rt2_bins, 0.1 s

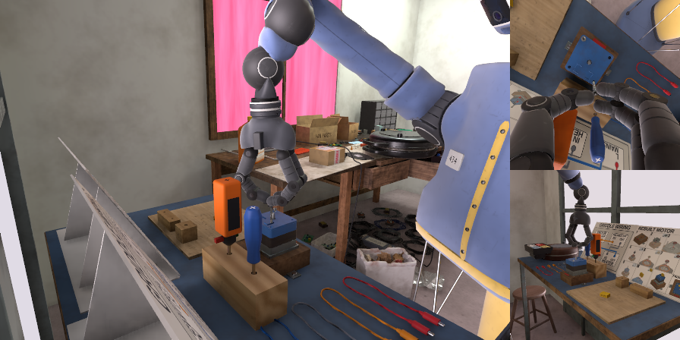R 612 49 165, -6 -1 -100, -88 47 5, 0, tips 0 -13 158, 15 11 160, -15 9 159. Base. Camera 686 665 401, -6 -96 -26, -100 7 0

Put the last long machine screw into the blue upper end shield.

0 128 128 126 129 129 128 255 128 128 128 128 128 128 128 128 128 128 128 128
